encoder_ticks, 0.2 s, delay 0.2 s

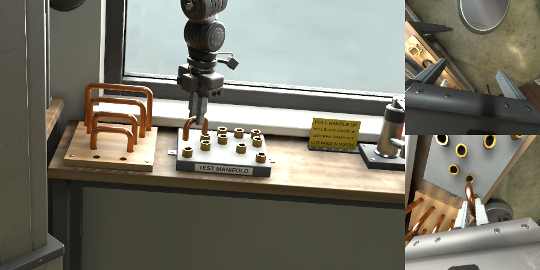R joints 3 114 -82 105 -11 9 5, 111 -696 858, 0 0 -100, -100 6 0, 14. L joints 135 -14 -112 121 -39 21 -134, 312 -50 1047, 0 0 -100, 0 100 0, 110. Torso joints 753. Camera -808 352 1445, 59 -69 -41, -73 -68 9
2086,3345,1113,3245,1926,2153,2107,14,3582,1889,770,3427,1600,2291,526,110,753

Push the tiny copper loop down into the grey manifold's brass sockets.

2083,3323,1100,3223,1942,2145,2079,0,3582,1889,770,3427,1600,2292,526,110,753
